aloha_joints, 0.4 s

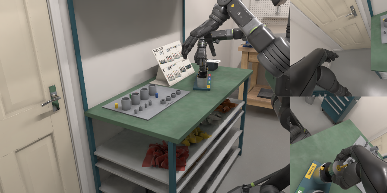R joints 106 74 -113 72 -46 84 88, 412 -468 152, -1 0 -100, 9 100 0, 33, tips 13 22 124, 25 70 125, 7 70 125, -10 42 56, -22 41 51. L joints 125 60 -80 111 86 -105 61, 406 290 423, 0 0 -100, -97 -25 0, 96, tips 15 12 123, 21 -106 124, 4 -106 125, -13 -107 122, -28 -104 102. Torso joints 337. Base. Camera 362 1362 668, 23 -90 -37, -97 -23 -5
[2.179, 1.054, -1.393, 1.935, 1.506, -1.828, 1.062, 1.00, 0.015, 0.012, 0.123, 0.021, -0.106, 0.124, 0.004, -0.106, 0.125, -0.013, -0.107, 0.122, -0.028, -0.104, 0.102, 1.851, 1.296, -1.966, 1.253, -0.809, 1.469, 1.533, 0.34, 0.013, 0.022, 0.124, 0.025, 0.070, 0.125, 0.007, 0.070, 0.125, -0.010, 0.042, 0.056, -0.022, 0.041, 0.051, 0.337, 0.000, 0.000, 0.000]

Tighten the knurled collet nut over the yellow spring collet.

[2.178, 1.053, -1.393, 1.934, 1.505, -1.828, 1.062, 1.00, 0.015, 0.012, 0.123, 0.021, -0.106, 0.124, 0.004, -0.106, 0.125, -0.013, -0.107, 0.122, -0.028, -0.104, 0.102, 1.894, 1.456, -1.951, 1.474, -0.948, 1.190, 1.999, 0.18, 0.023, 0.062, 0.108, 0.021, 0.049, 0.118, 0.006, 0.050, 0.117, -0.011, 0.043, 0.056, -0.022, 0.041, 0.051, 0.337, 0.000, 0.000, 0.000]
